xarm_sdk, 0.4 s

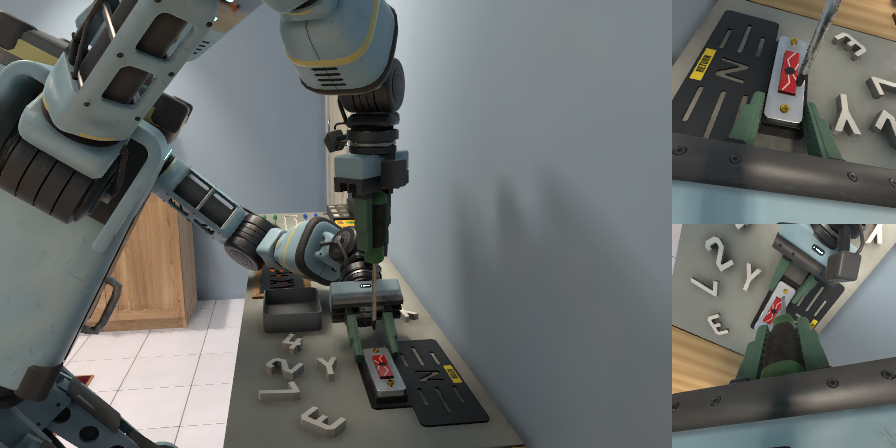R 451 -215 192, 1 1 -100, 79 61 2, 29. L 457 -212 20, -9 -86 -50, -99 10 -1, 42. Base. Camera 235 -927 381, 22 95 -22, 97 -23 -1
right.set_servo_cartesian([451.5, -215.3, 191.5, 179.1, -0.1, 127.6])
right.set_gripper_position(224)
left.set_servo_cartesian([457.0, -211.9, 19.6, -178.7, -60.2, -97.2])
left.set_gripper_position(321)
base.move(0.0, 0.0, 0.0)

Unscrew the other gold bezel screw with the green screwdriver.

right.set_servo_cartesian([453.8, -210.3, 189.2, 179.2, -0.2, 94.1])
right.set_gripper_position(0)
left.set_servo_cartesian([457.0, -211.8, 19.4, -178.9, -60.0, -96.9])
left.set_gripper_position(234)
base.move(-0.1, -0.1, 0.0)
